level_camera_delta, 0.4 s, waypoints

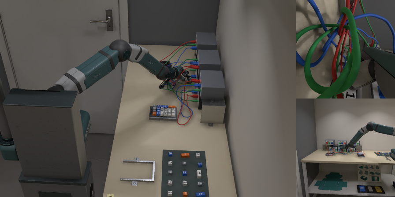R 234 1149 1705, 79 62 4, 5 -13 99, 0, tips 16 39 123, 16 57 125, 7 44 66. Base. Camera 1184, 0 60 80, 100 0 0

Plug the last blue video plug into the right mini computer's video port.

R500498500501500499515t499488501i499512501m500499508 B500500499
